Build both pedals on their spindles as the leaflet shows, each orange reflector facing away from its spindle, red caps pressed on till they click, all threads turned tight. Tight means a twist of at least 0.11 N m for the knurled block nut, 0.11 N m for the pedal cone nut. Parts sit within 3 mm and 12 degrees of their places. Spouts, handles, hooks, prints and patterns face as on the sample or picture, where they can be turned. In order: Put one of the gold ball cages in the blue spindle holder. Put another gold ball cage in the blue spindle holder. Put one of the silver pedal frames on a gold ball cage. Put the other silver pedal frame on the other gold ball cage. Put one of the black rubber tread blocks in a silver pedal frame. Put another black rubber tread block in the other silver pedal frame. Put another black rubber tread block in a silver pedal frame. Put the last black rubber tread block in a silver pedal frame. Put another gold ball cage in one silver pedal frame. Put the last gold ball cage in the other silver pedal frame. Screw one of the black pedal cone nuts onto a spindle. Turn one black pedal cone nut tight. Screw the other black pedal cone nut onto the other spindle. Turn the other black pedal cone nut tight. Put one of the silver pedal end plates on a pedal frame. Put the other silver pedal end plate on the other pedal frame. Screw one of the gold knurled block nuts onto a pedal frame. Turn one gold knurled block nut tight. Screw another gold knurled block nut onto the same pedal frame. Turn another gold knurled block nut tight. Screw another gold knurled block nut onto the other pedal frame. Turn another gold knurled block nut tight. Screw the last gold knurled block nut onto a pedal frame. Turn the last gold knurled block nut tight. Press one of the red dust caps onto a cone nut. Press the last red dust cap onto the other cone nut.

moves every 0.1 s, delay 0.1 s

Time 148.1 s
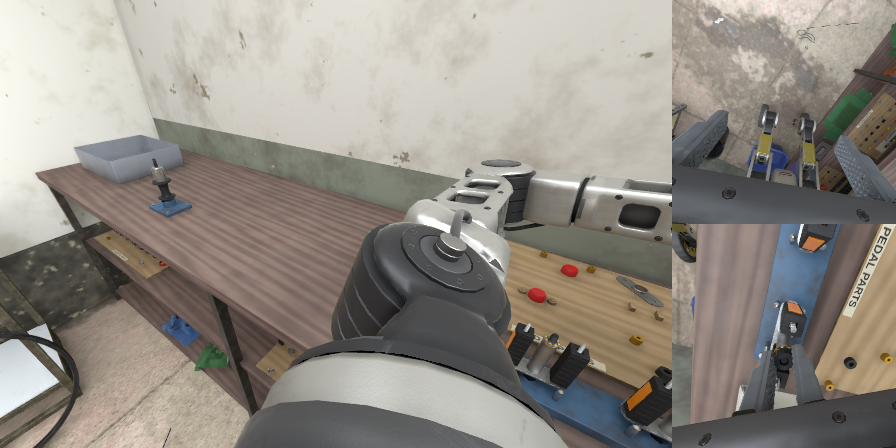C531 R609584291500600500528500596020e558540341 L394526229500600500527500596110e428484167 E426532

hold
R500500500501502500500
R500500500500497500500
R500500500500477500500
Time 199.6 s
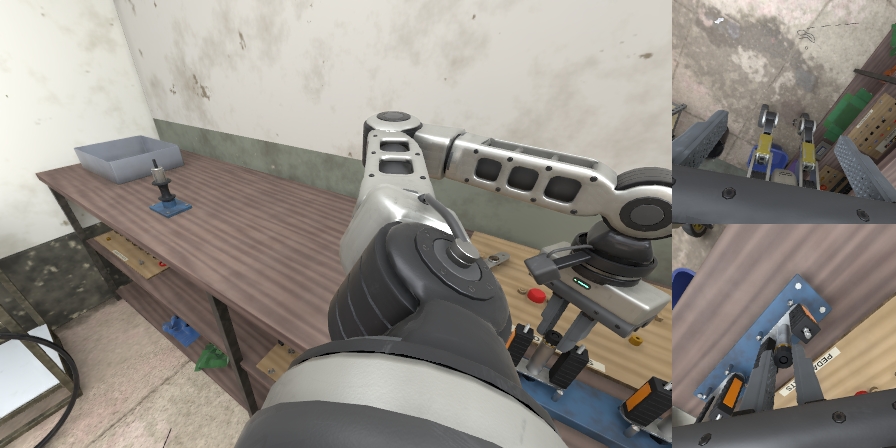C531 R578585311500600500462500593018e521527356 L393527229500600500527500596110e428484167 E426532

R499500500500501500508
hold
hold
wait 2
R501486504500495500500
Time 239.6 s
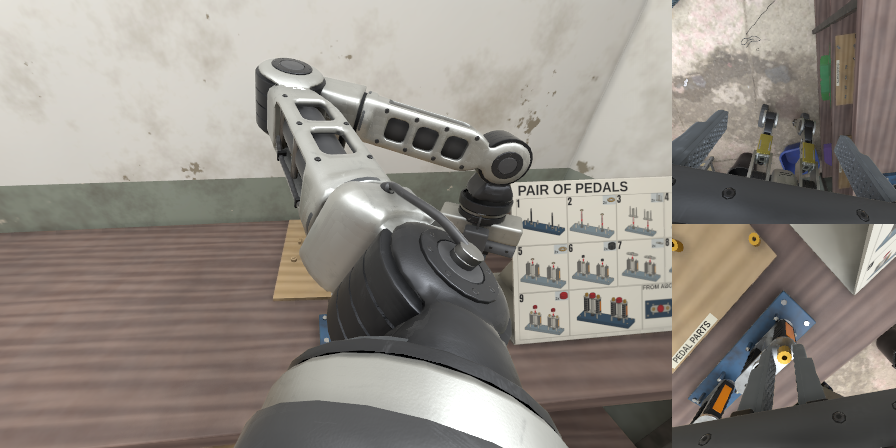C532 R555585337500600500596500470020e485512344 L394530227500600500527500596110e428487165 E426532

R500500500500446500500
R500500500500446500500e502492497
R500500500500446500500
R500500500500446500500
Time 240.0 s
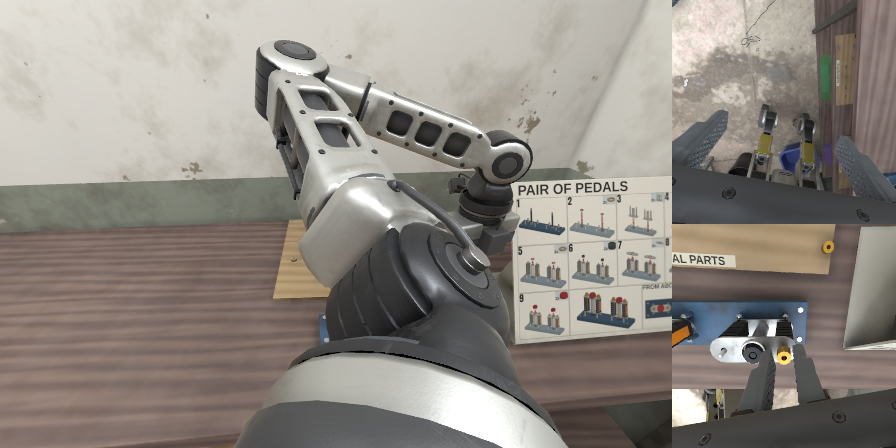C532 R555585337500600500591500541020e486509343 L393530227500600500527500596110e428487165 E426532

R500500500500446500500
R500500500500450500500
R500500500500469500500
hold
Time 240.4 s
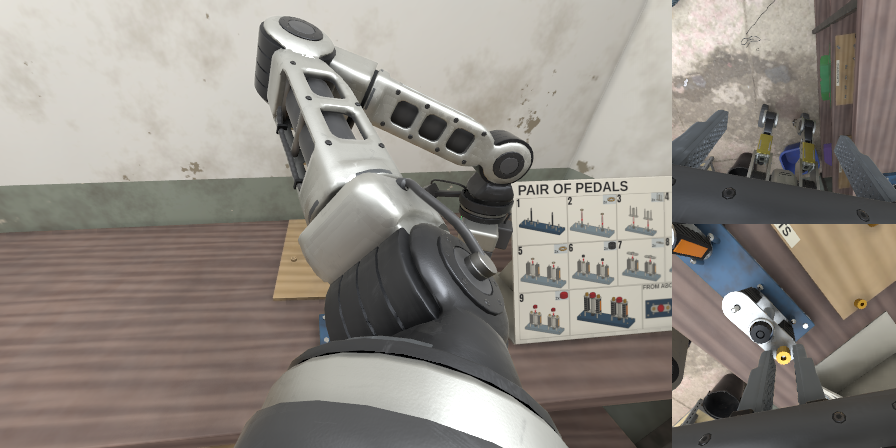C532 R555585337500600500536500593020e488503341 L394530227500600500527500596110e428487165 E426532

hold
R500500500500500500488
hold
hold
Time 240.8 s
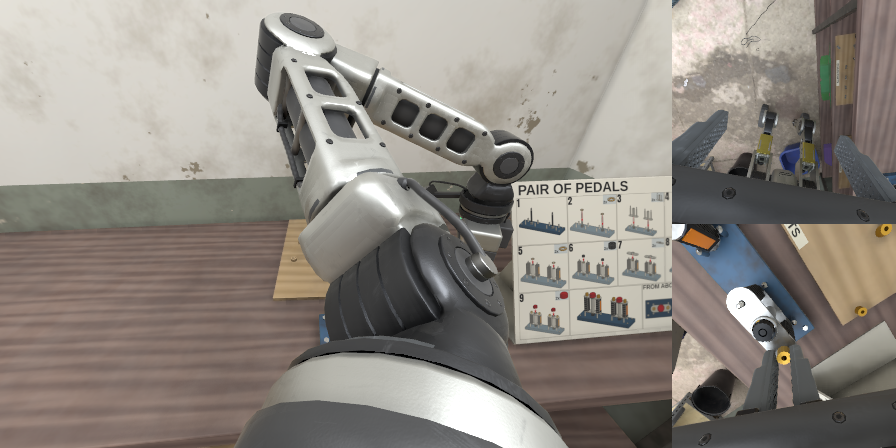C532 R555585337500600500535500594014e488503341 L394530227500600500527500596110e428487165 E426532

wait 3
R500500500500523500500e497508503
R500500500500546500500
R500500500500553500500
R500500500500554500500
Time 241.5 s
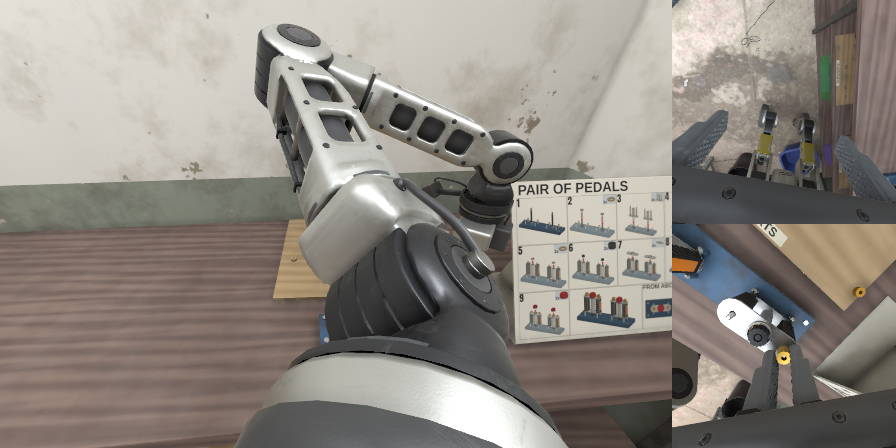C532 R555585337500600500572500570014e486507343 L393530227500600500527500596110e428487165 E426532

R500500500500554501500
R500500500500554500500
R500500500500554500500
R500500500500554500500
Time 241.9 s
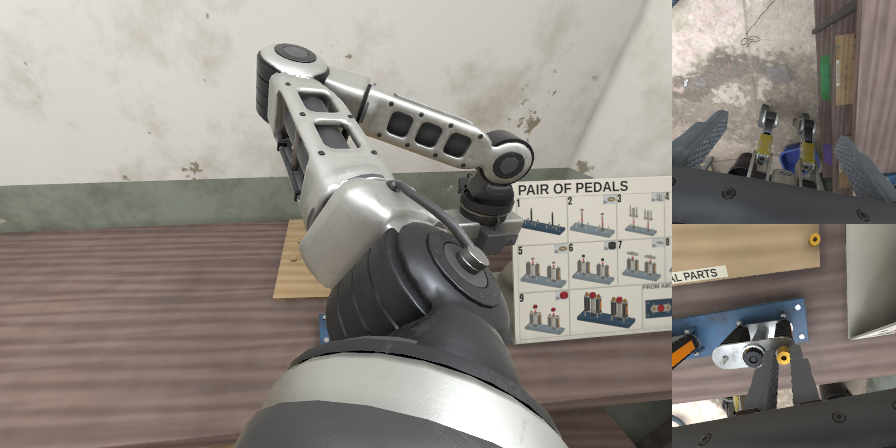C532 R555585337500600500600500505014e485510344 L394530227500600500527500596110e428487165 E426532

R500500500500554500500
R500500500500554500500e498511503
R500500500500554500500
R500500501500554500500
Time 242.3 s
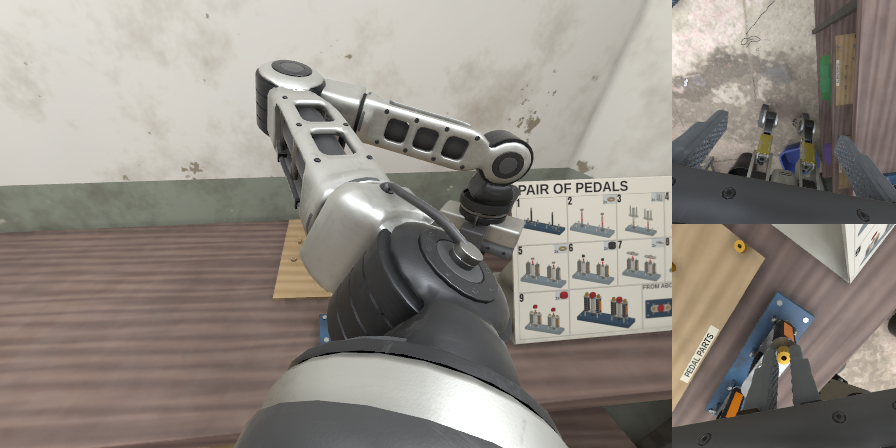C532 R555585337500600500564500423014e484516345 L393530227500600500527500596110e428487165 E426532

R500500501500554500500
R500500500500554500500
R499500500500554500500
R500500500500554500500
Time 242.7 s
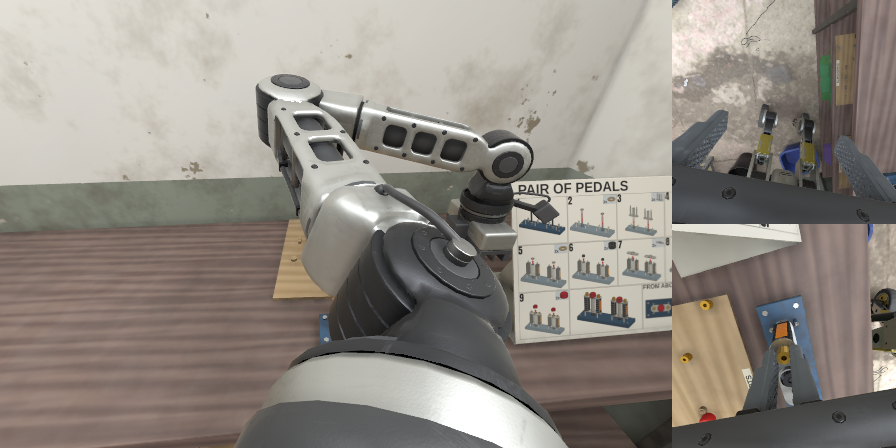C532 R555585337500600500487500401014e484519346 L394529227500600500527500596110e428487165 E426532

R500500500500554500500
R500500500500554500500
R500500500500554500500
R500500500500554500500
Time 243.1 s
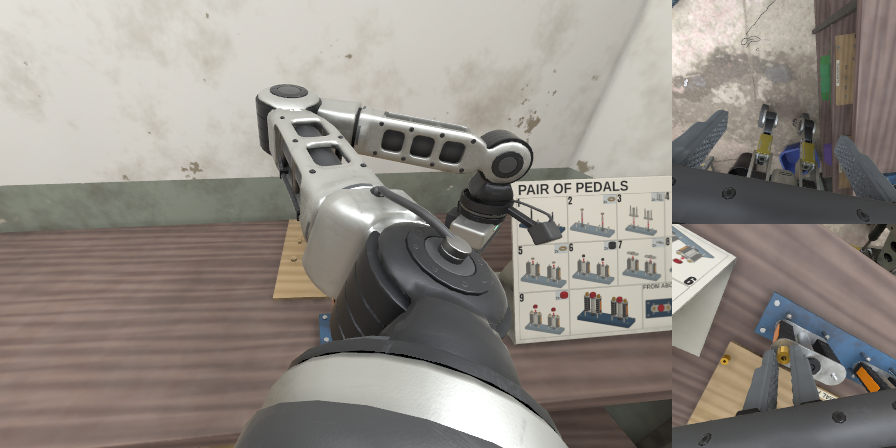C532 R555585337500600500425500434014e484521347 L393529227500600500527500596110e428487165 E426532

R500500500500554500500
R500500500500554500500
R500500500500554500500
R500500500500554500500
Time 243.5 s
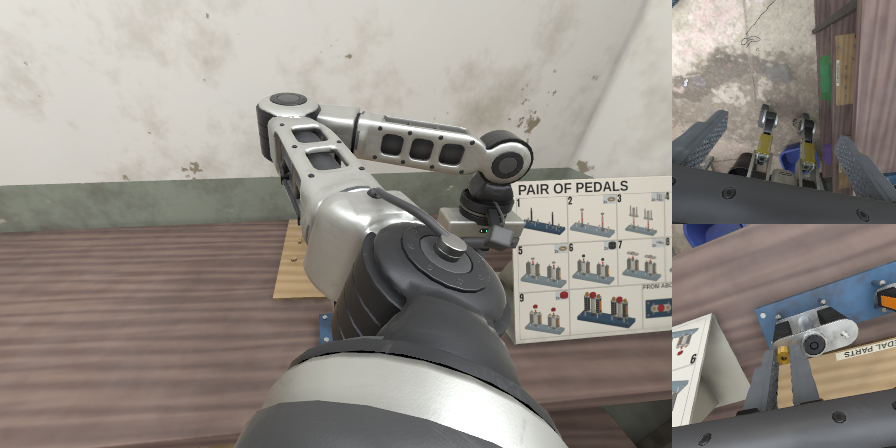C532 R555585337500600500401500511014e484523347 L393529227500600500527500596110e428487165 E426532

R500500500500554500500e499510502
R500500500500550500510
R500500500500531500506
R500499500500511500500
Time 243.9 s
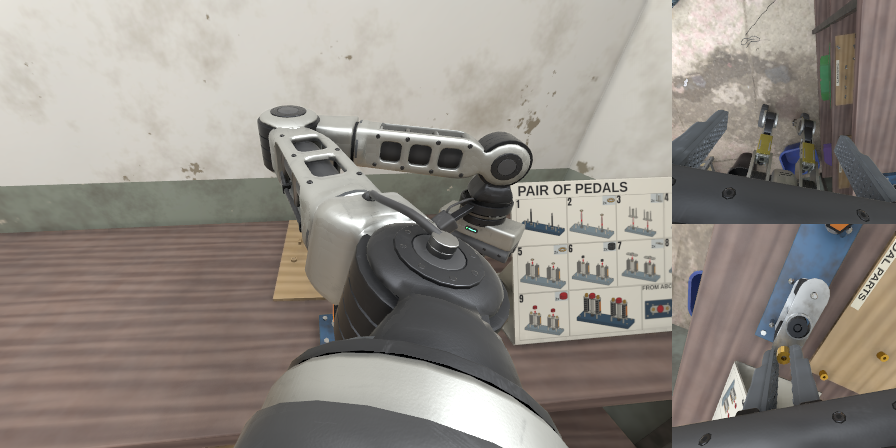C532 R555585337500600500438500579023e483527348 L394530227500600500527500596110e428487165 E426532

hold
R500500500500496500500
R500500500500477500500
R500500500500457500500
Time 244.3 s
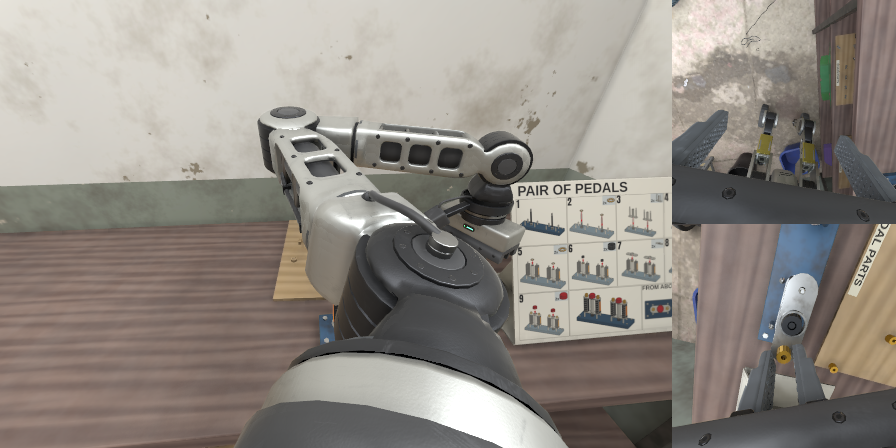C532 R555585337500600500441500581020e483527348 L393530227500600500527500596110e428487165 E426532

R500500500500448500500
R500500500500446500500
R500500500500445500500
R500500500500446500500
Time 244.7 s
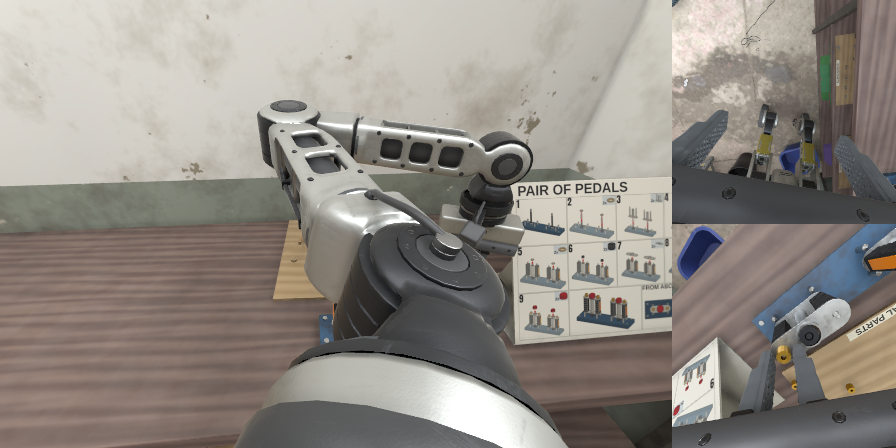C532 R555585337500600500401500515020e484524347 L393530227500600500527500596110e428487165 E426532

R500500500500446500500
R500500500500446500500
R500500500500446500500
R500500500500446500500
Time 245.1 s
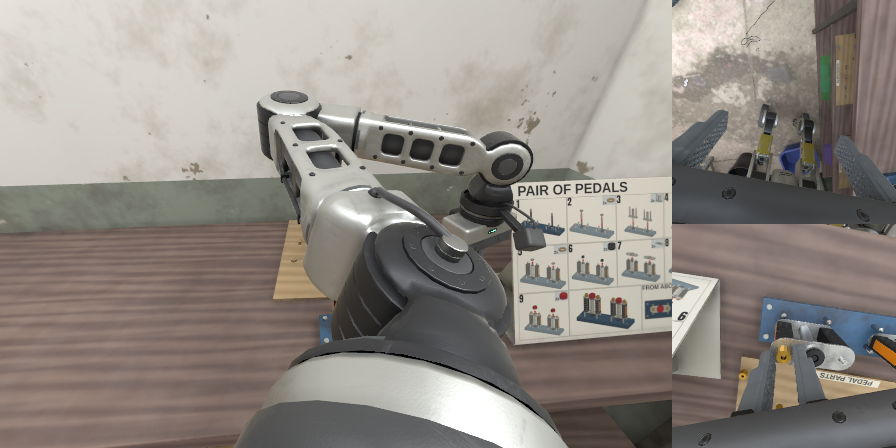C532 R555585337500600500422500438020e484521347 L393530227500600500527500596110e428487165 E426532

R500500500500446500500
R500500500500446500500
R500500500500446500500
R500500500501446500500
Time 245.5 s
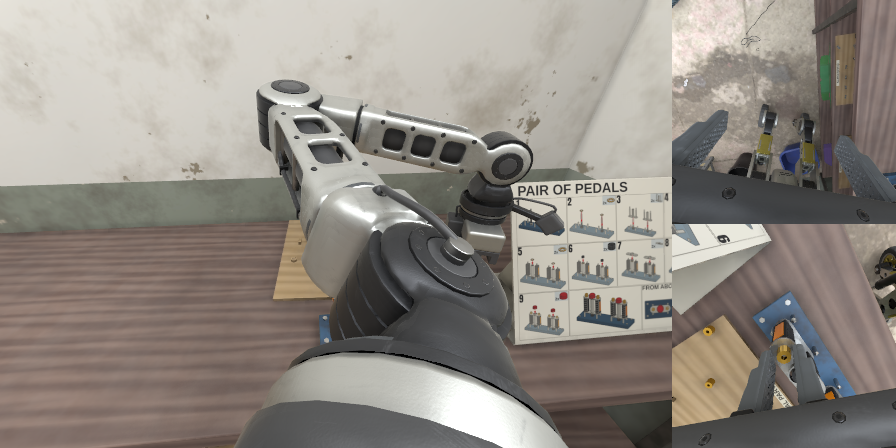C532 R555585337500600500483500401020e484519346 L394530227500600500527500596110e428487165 E426532

R500500500501446500500e500494498
R500500500500446500500
R500500500500446499500
R500500500500446500500
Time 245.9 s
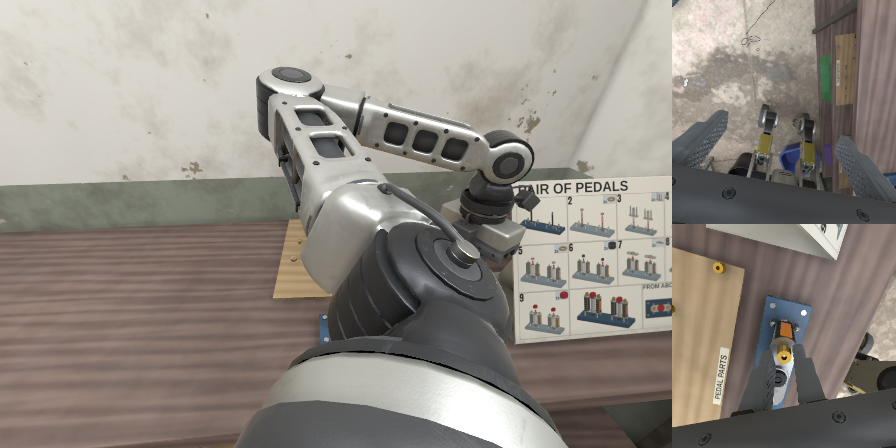C532 R555585337500600500569500427020e485514345 L393530227500600500527500596110e428487165 E426532

R500500500500446500500
R500500500500446500500
R500500500500446500500
R500500500500446500500e501493498
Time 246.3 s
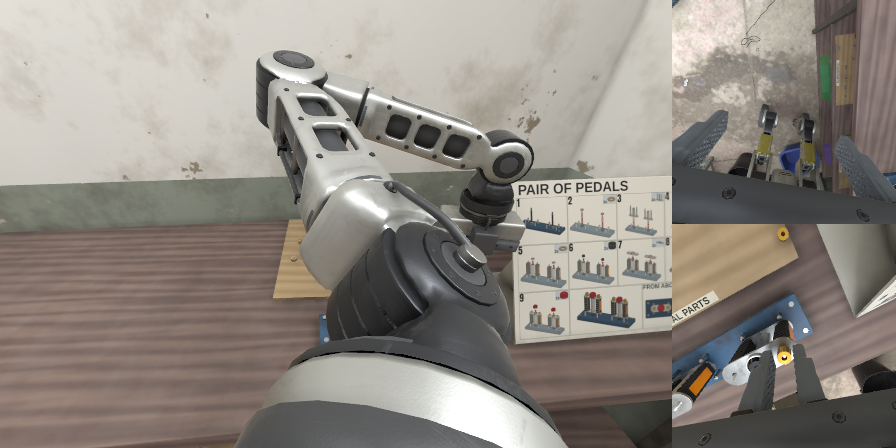C532 R555585337500600500600500491020e485511344 L394529227500600500527500596110e428487165 E426532

R500500500500446500500
R500500500500446500500
R500500500500446500500
R500500500500450500500
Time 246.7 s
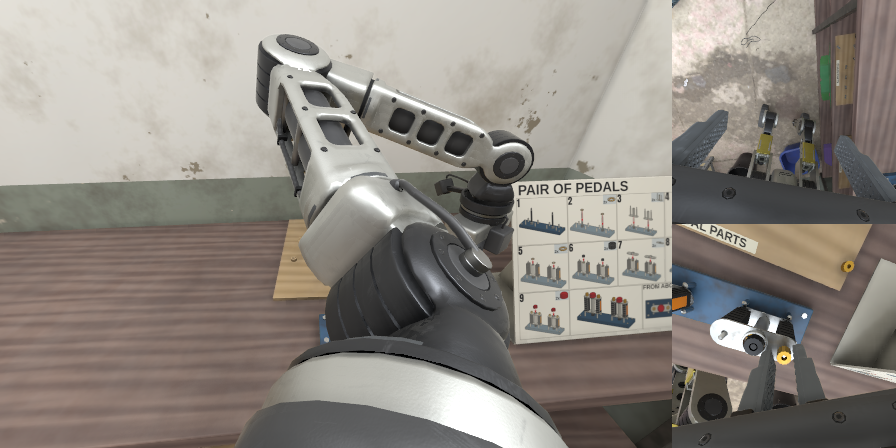C532 R555585337500600500567500574020e487506342 L394530227500600500527500596110e428487165 E426532

R500500500500469500500
hold
hold
R500500500500500500488
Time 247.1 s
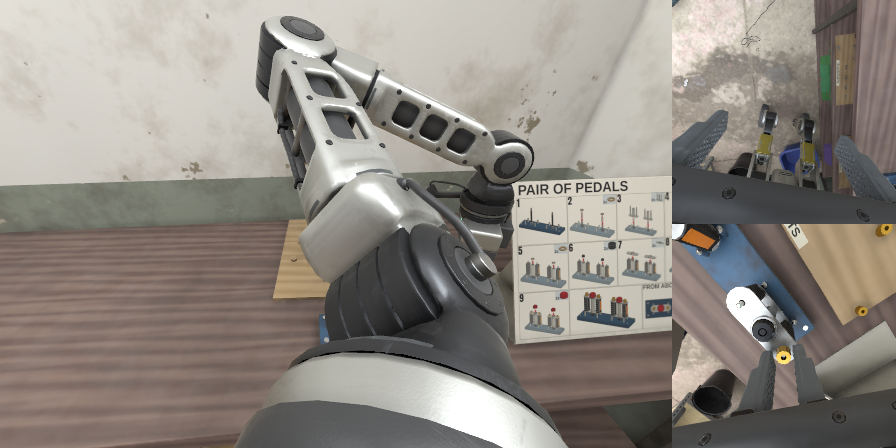C532 R555585337500600500535500594020e488504342 L393530227500600500527500596110e428487165 E426532

hold
hold
hold
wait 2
R500500500500523500500
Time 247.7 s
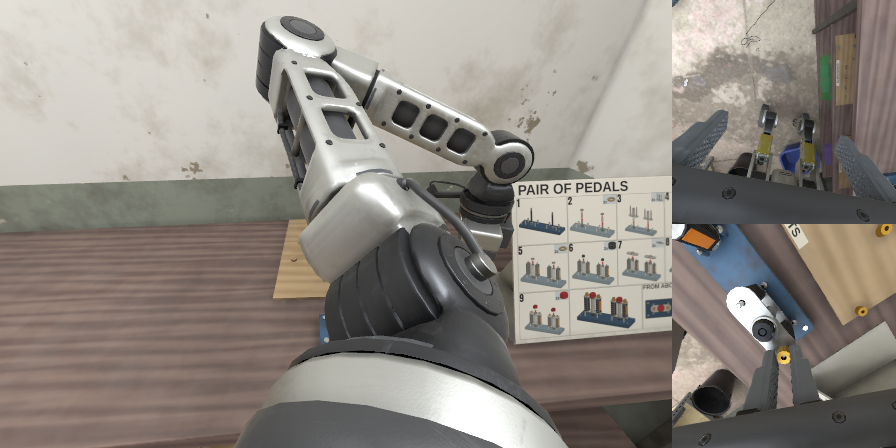C532 R555585337500600500535500594014e488504342 L393530227500600500527500596110e428487165 E426532

R500500500500546500500
R500500500500553500500
R500500500500554500500e495514505
R500500500500554500500
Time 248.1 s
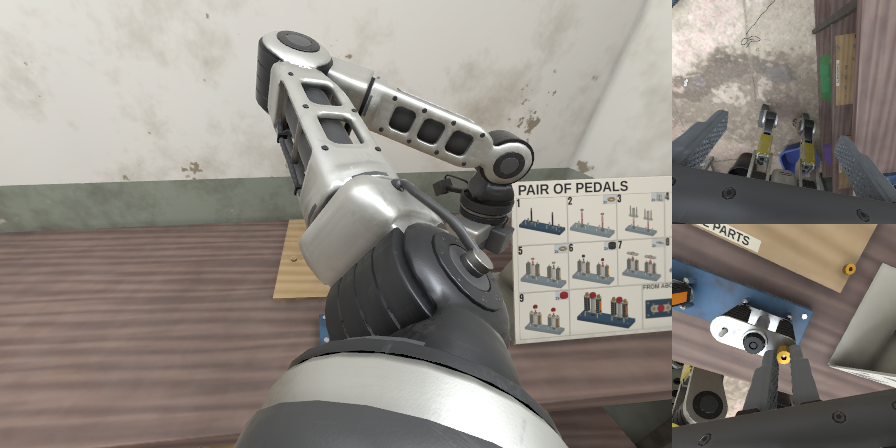C532 R555585337500600500590500545014e486509343 L394530227500600500527500596110e428487165 E426532

R500500500500554500500
R500500500500554500500
R499500500500554500500
R499500500500554500500
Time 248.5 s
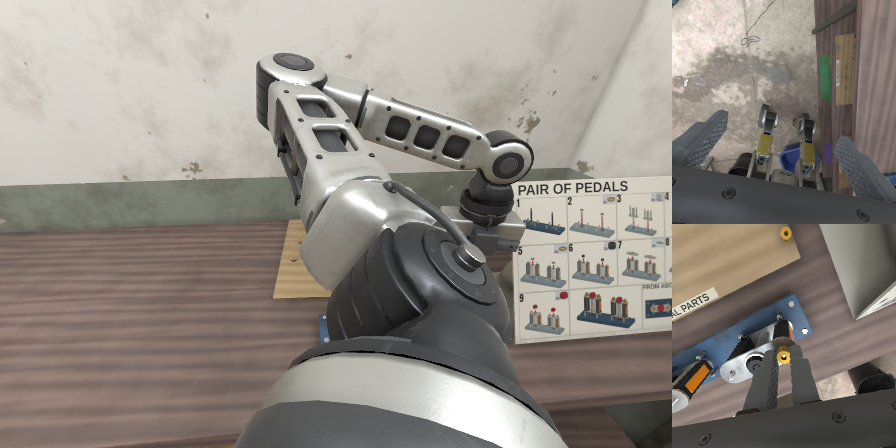C532 R555585337500600500597500474014e485512344 L394530227500600500527500596110e428487165 E426532

R500500500500554500500
R500500500500554500500
R500500500500554500500
R500500500500554500500
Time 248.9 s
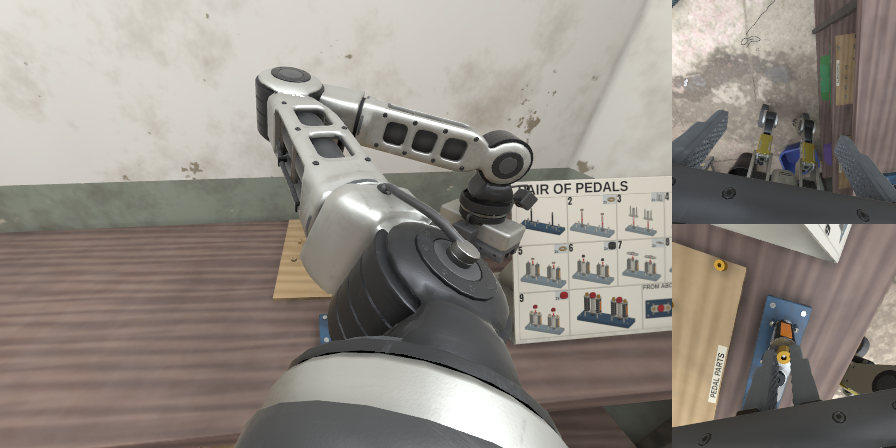C532 R555585337500600500537500407014e484516346 L394530227500600500527500596110e428487165 E426532

R500500500500554500500
R500500501500554500500
R500500501500554500500
R500500500500554500500e499510502
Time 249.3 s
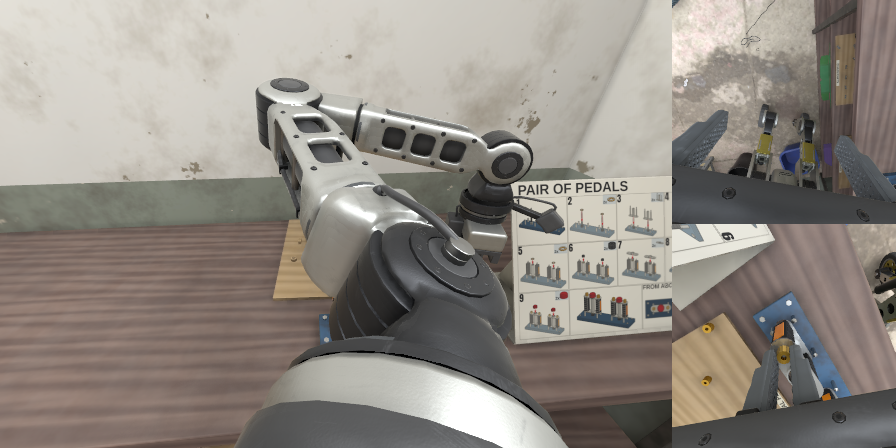C532 R555585337500600500467500406014e484519346 L393530227500600500527500596110e428487165 E426532

R500500500500554500500
R500500500500554500500
R500500500500554500500
R500500500500554500500
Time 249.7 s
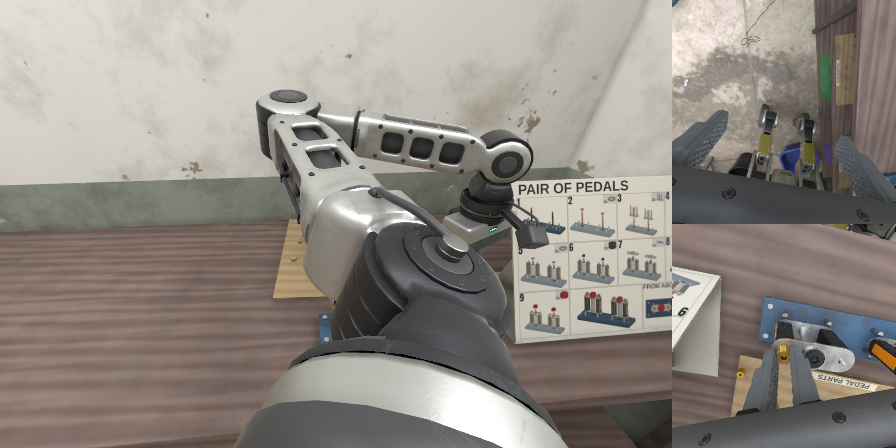C532 R555585337500600500405500470014e484523347 L394529227500600500527500596110e428487165 E426532

R500500500500554500500
R500500500500554500500
R500500500500554500500
R500500500500554500500
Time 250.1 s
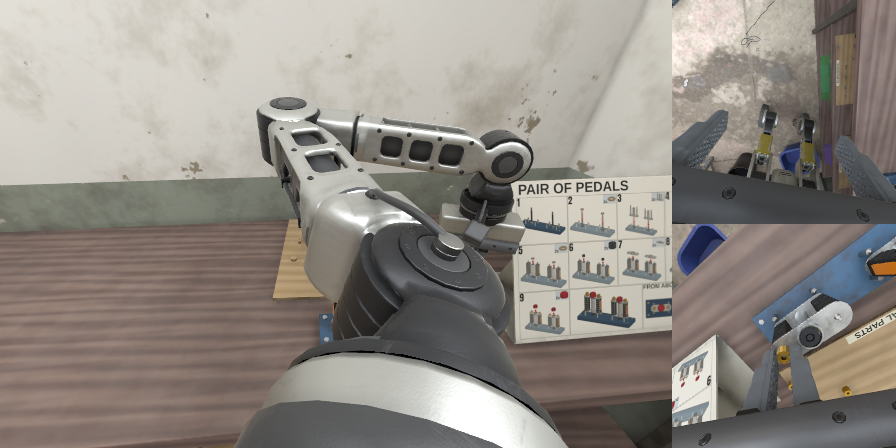C532 R555585337500600500413500550014e484525347 L393529227500600500527500596110e428487165 E426532

R500500500500550500510
R500499500500531500506
R500499500500507500500
R500500500500479500500
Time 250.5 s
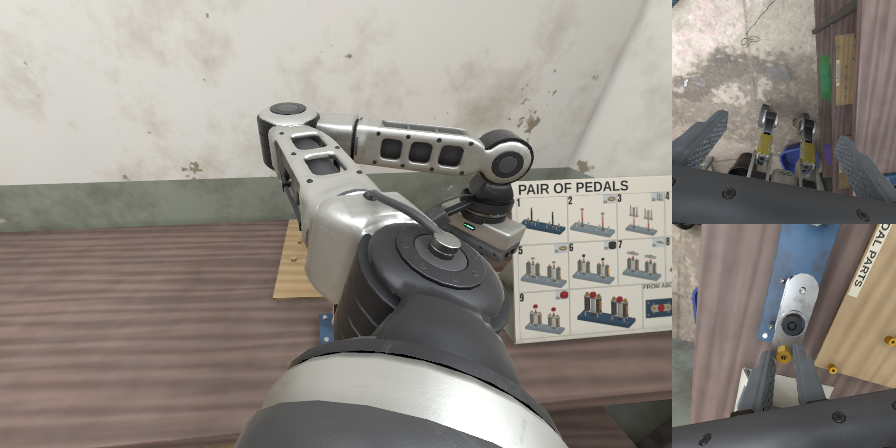C532 R555584337500600500444500583020e483526347 L393529227500600500527500596110e428487165 E426532

R500500500500457500500
R500500500500448500500
R500500500500446500500e499498500
R500500500500446500500
